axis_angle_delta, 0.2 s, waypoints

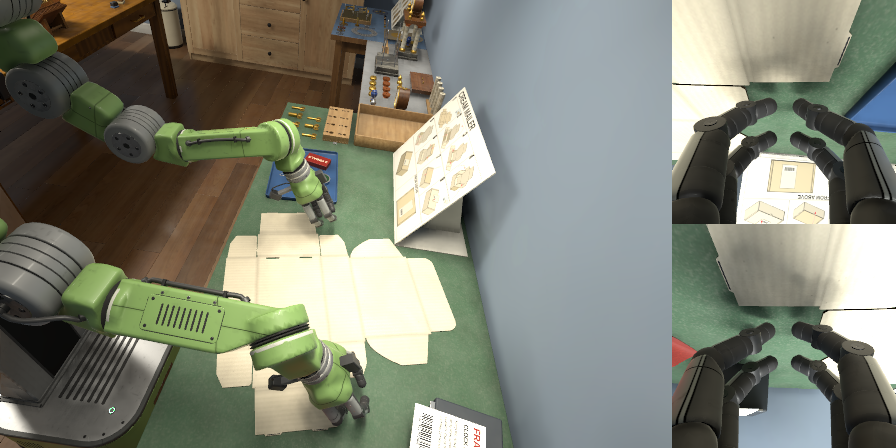R 796 -199 856, 49 11 -87, -23 97 0, 14, tips 18 -15 146, 18 15 147, -18 14 146, -18 -15 146. L 695 233 856, 48 11 -87, -23 97 0, 14, tips 18 15 147, 18 -14 146, -18 -15 146, -18 14 146. Base. Camera 716 -443 1495, 1 71 -70, 99 10 12

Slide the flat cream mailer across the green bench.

right position: -0.1 -0.1 -1.5; rotation: -0.26 -0.90 -0.35 0.2; thumb: 0.0 0.0 -0.1; index: 0.0 0.0 -0.1; middle: 0.0 0.0 0.0; ring: 0.0 0.0 0.0
left position: -0.2 -0.1 -1.6; rotation: -0.08 -0.97 -0.23 0.2; gripper: 1.4; thumb: 0.0 0.0 0.0; index: 0.0 0.0 0.0; middle: 0.0 0.0 0.0; ring: 0.0 0.0 0.0
base: 0.0 0.0 0.0
